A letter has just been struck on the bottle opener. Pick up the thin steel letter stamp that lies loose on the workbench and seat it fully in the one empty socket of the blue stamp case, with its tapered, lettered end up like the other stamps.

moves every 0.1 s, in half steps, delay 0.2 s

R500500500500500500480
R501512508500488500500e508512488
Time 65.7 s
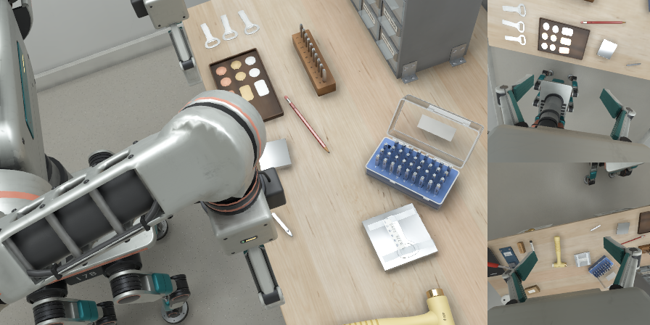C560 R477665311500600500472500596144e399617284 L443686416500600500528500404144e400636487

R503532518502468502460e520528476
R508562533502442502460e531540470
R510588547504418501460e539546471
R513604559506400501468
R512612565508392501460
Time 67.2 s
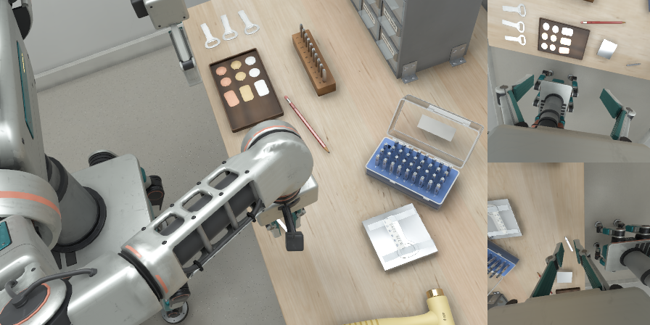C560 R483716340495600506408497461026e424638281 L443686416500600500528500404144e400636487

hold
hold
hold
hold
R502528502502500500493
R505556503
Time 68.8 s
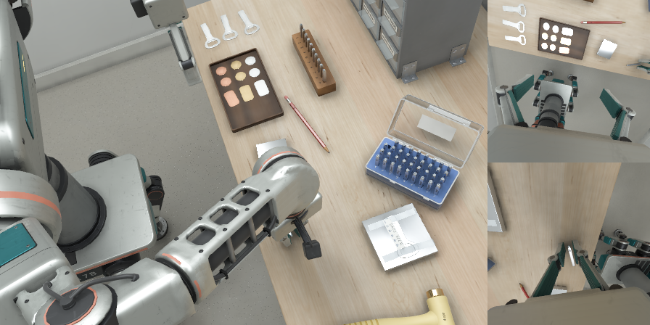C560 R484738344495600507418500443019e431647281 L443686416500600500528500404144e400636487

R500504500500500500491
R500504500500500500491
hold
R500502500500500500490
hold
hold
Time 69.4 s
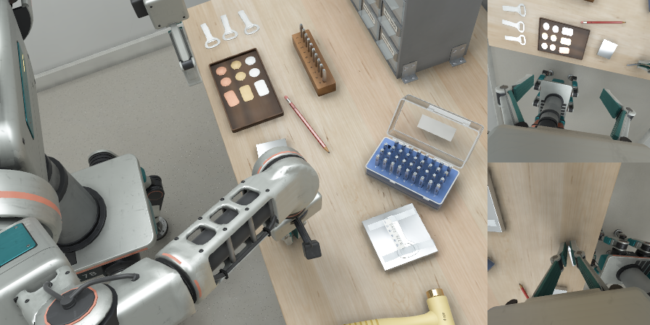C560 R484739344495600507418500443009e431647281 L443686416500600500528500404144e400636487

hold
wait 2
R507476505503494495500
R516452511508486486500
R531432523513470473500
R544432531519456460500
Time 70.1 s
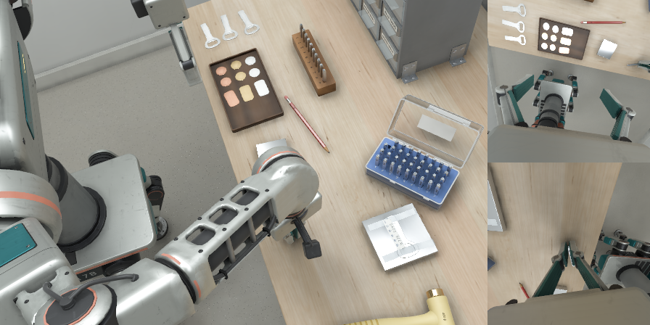C560 R484738344496600507418500443005e431647281 L443686416500600500528500404144e400636487

R553440537522446451500
R558446540523444445500
R561448544522444443500
R559450544520444442500e479544451
R557452545520444442500
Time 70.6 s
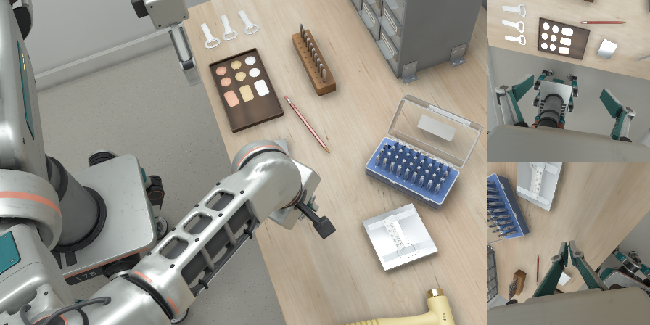C560 R494724350521595523447531421005e425647275 L443686416500600500528500404144e400636487

R556456543520444440500
R556454543519446438500
R557456545517450436500
R555456547517454434500
R556458549514458430500
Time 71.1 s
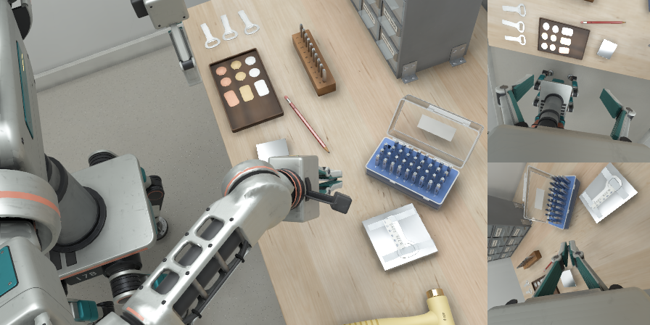C560 R506715360544576547499553415005e422656266 L443686416500600500528500404144e400636487

R556458549513460426500
R554462549511464425500
R554468549509468423500e522540508
R556474549506472422500e531540517 Le500498500
R555486547503474424500e538554522 Le498498502
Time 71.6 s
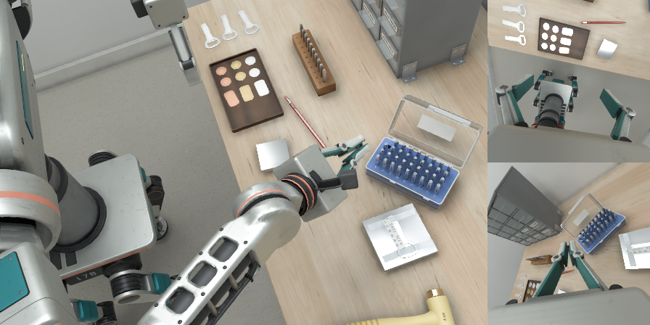C560 R517707369557550566545548425005e423664264 L443686416500600500528500404144e400636487

R555498545501476427500e546552530
R549510536498480433500e546534539
R543520527498484443500
R531528517497490460500
R520530511498494478500e523510524
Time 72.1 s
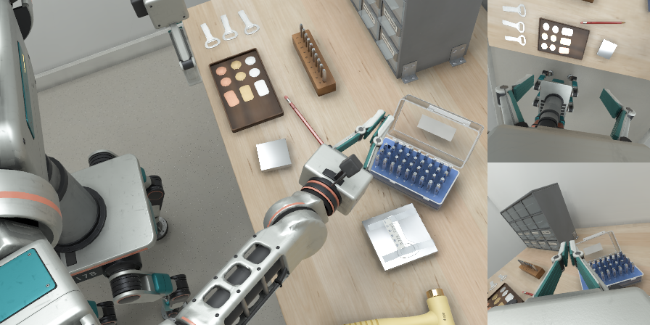C560 R529704379560515578578512438005e431672269 L443686416500600500528500404144e399636487

R509522504498498490500e513504514
hold
hold
hold
hold
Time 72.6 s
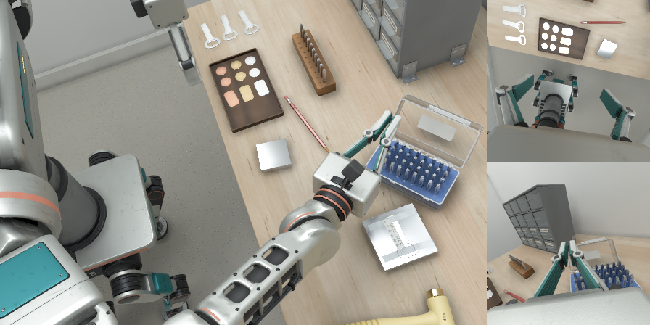C560 R532708381559508580581500441005e435674274 L443686416500600500528500404144e399636487

R500500500
R500504500
R500520500e505498507
R500536502500498500500e511496514
R500544502e514492520
R500546500e513498518
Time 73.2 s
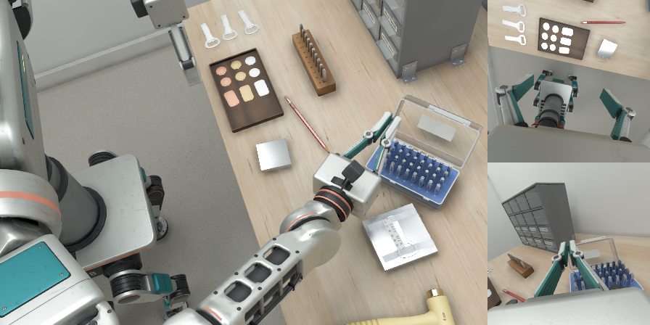C560 R532710381559509580581500441005e436674274 L443686416500600500528500404144e399636487

R500538500e511496516
R500532498e508496513
R500522500e508494513
R500516500e508494513
R500512500e506496509
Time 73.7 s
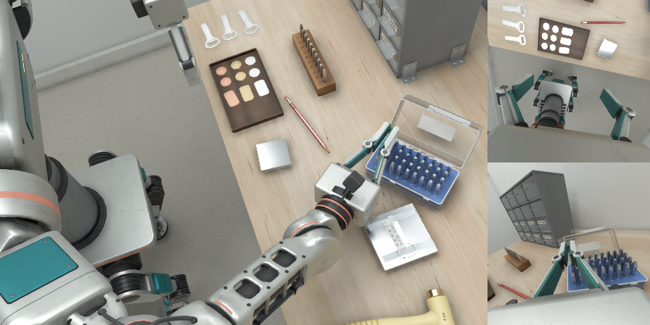C560 R532718381558508581581500441005e438673278 L443686416500600500528500404144e399636487

R500510500
hold
hold
hold
hold
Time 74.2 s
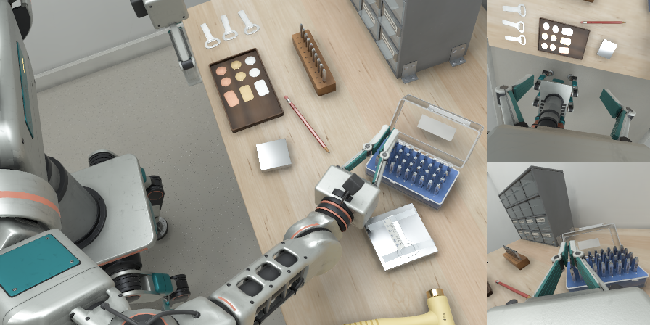C560 R532721381558508581581500441005e440672279 L443686416500600500528500404144e399636487

R500504500
R500510500e505500507
R500514500e506496509
R500512500e506492511
Re506496509
hold
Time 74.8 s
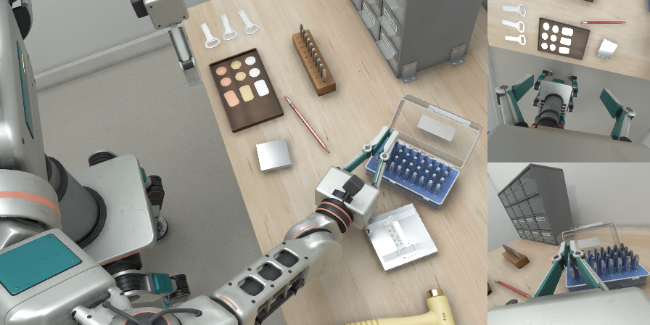C560 R532722381558508581581500441005e440672280 L443686416500600500528500404144e399636487

hold
R500502500
hold
hold
R500500500500500500514
R500500500500500500512
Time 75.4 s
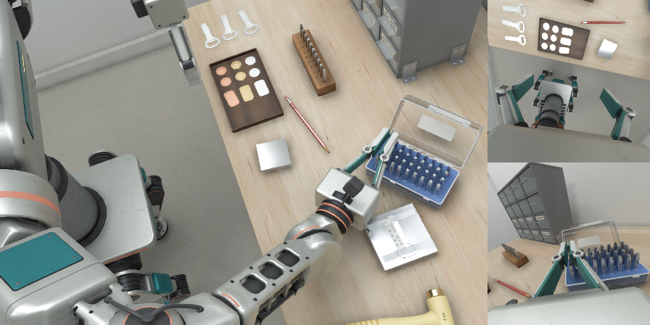C560 R532723381558508581581500441005e441672281 L443686416500600500528500404144e399636487

hold
hold
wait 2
R500492500
R498480498
R494458491500500500512
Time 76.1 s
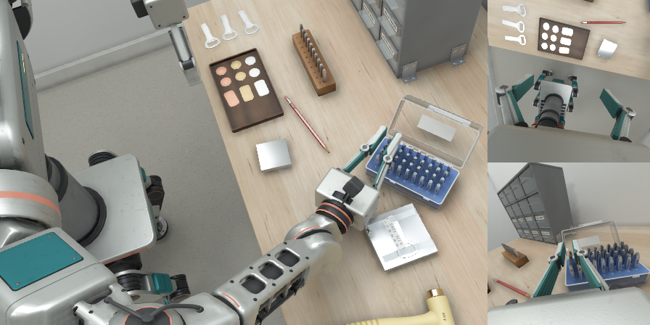C560 R532723381558508581581500441018e441672281 L443686416500600500528500404144e399636487

R486436480
R478418465500500500532
R465414453
R464422450500500500513
R468440455
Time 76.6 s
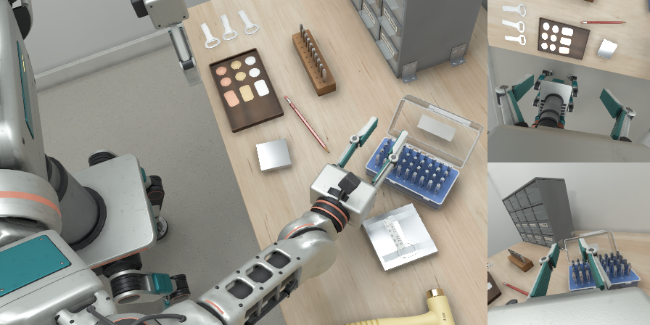C560 R530714378558508581581500441047e436667277 L443686416500600500528500404144e399636487

R476460468
hold
hold
hold
hold
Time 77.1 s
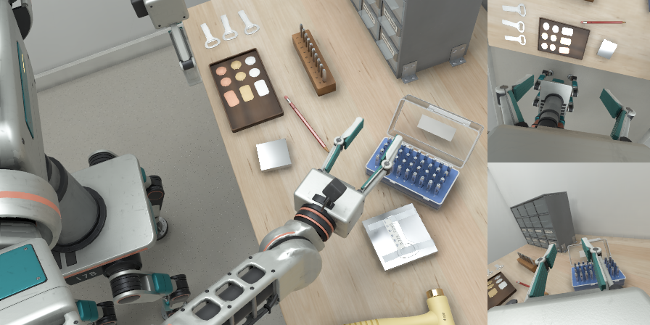C560 R524702370559509581581500441060e426662268 L443686416500600500528500404144e399636487

hold
hold
hold
hold
hold
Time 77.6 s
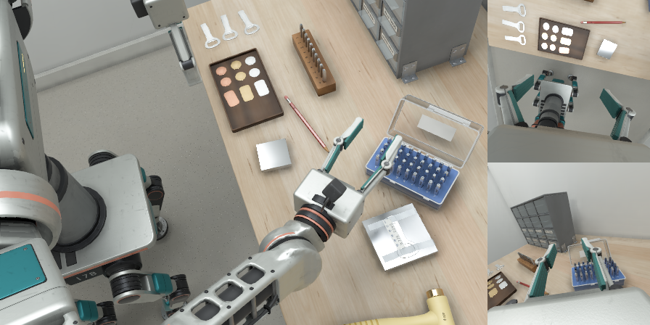C560 R524701370559508581581500441060e426662268 L443686416500600500528500404144e399636487

hold
hold
hold
hold
hold
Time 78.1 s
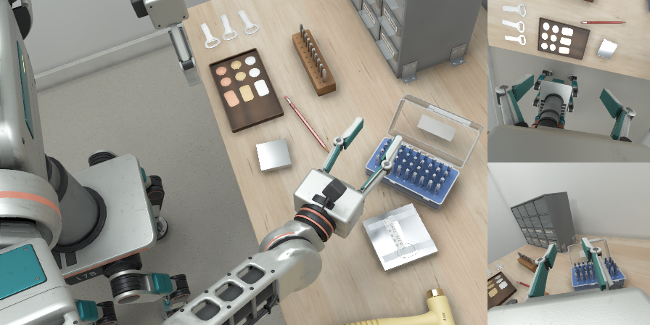C560 R524702370559508581581500441060e426662268 L443686416500600500528500404144e399636487

done
